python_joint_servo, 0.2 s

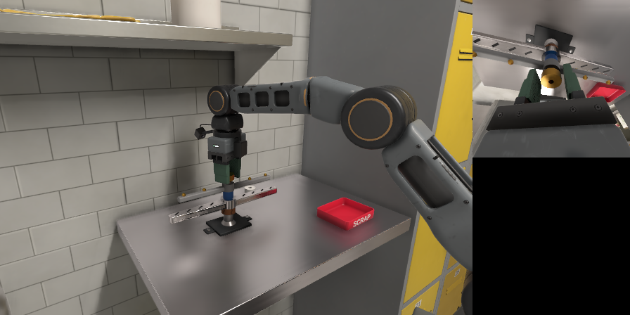R joints 0 36 60 0 85 170, 611 0 142, 0 0 -100, 17 -99 0, 41. Torso joints 347. Base. Camera 128 520 400, 63 -72 -29, -75 -66 -1
arm.servo_j([0.000, 0.621, 1.039, 0.000, 1.477, 2.973])
arm.gripper.move(0.041)
torso.move(0.347)
base.move(0.000, 0.000, 0.000)

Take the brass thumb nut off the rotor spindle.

arm.servo_j([0.000, 0.621, 1.039, 0.000, 1.477, 2.971])
arm.gripper.move(0.001)
